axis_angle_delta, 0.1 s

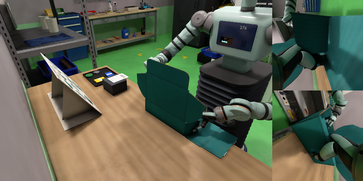R 525 -128 832, 44 5 -90, -3 100 4, 9, tips 12 29 103, 19 51 104, 4 51 104. L 531 119 822, 71 -9 -70, -4 98 -17, 0, tips 10 -33 103, 18 -40 104, 4 -45 105. Base. Camera 1024 428 1355, -48 -71 -52, -81 58 -4

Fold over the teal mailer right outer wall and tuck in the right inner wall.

right position: -0.1 0.0 0.0; rotation: 1.00 0.07 0.00 3.6; gripper: 0.0; thumb: 0.5 2.7 -1.2; index: -0.2 -1.5 -0.7; middle: 0.0 -0.9 -0.4
left position: 0.1 0.0 -0.3; rotation: 0.15 -0.96 0.24 1.4; thumb: 0.7 -2.8 -1.5; index: -0.2 1.7 -1.0; middle: 0.0 1.0 -0.6
base: 0.0 0.0 0.0
